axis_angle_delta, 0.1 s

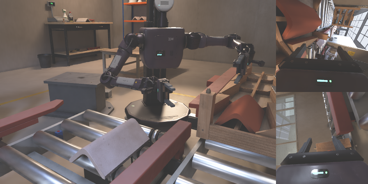R 650 -133 585, 99 13 -6, -6 7 -100, 72. L 568 252 668, 63 -71 -31, 24 -21 95, 110. Camera 1549 -483 919, -93 19 -31, 20 98 0

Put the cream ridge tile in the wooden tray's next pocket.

right position: 0.0 -4.7 -2.0; rotation: -0.20 -0.14 -0.97 6.7
left position: -0.9 -4.5 2.2; rotation: -0.68 -0.71 -0.15 2.6
